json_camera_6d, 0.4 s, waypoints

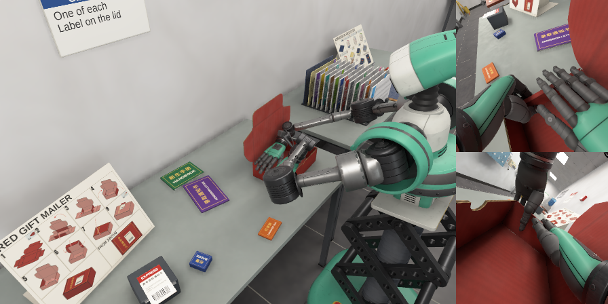R 198 95 1414, -21 94 25, -53 11 -84, 31, tips 55 104 74, 27 146 93, 4 153 101, -18 147 95, -40 127 80. L 205 121 1336, -7 57 82, 70 -56 45, 3, tips 16 -37 123, 16 -55 124, 4 -55 124, -12 -54 121, -28 -54 109. Base. Camera 930, -6 -81 -59
{"right": {"position": [0.198, 0.095, 1.414], "rotation": [0.821, 0.314, -0.476, -0.529, 0.106, -0.842], "gripper": 0.031, "thumb": [0.055, 0.104, 0.074], "index": [0.027, 0.146, 0.093], "middle": [0.004, 0.153, 0.101], "ring": [-0.018, 0.147, 0.095], "little": [-0.040, 0.127, 0.080]}, "left": {"position": [0.205, 0.121, 1.336], "rotation": [-0.713, -0.602, 0.360, 0.698, -0.560, 0.446], "gripper": 0.003, "thumb": [0.016, -0.037, 0.123], "index": [0.016, -0.055, 0.124], "middle": [0.004, -0.055, 0.124], "ring": [-0.012, -0.054, 0.121], "little": [-0.028, -0.054, 0.109]}, "base": [0.000, 0.000, 0.000]}

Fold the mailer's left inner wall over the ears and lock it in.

{"right": {"position": [0.201, 0.110, 1.426], "rotation": [0.822, 0.291, -0.490, -0.543, 0.137, -0.828], "gripper": 0.030, "thumb": [0.055, 0.104, 0.074], "index": [0.027, 0.144, 0.096], "middle": [0.004, 0.153, 0.102], "ring": [-0.018, 0.144, 0.098], "little": [-0.040, 0.122, 0.086]}, "left": {"position": [0.207, 0.132, 1.343], "rotation": [-0.716, -0.593, 0.369, 0.696, -0.564, 0.445], "gripper": 0.000, "thumb": [0.019, -0.066, 0.110], "index": [0.020, -0.041, 0.119], "middle": [0.005, -0.049, 0.122], "ring": [-0.012, -0.051, 0.120], "little": [-0.028, -0.054, 0.109]}, "base": [0.000, 0.000, 0.000]}
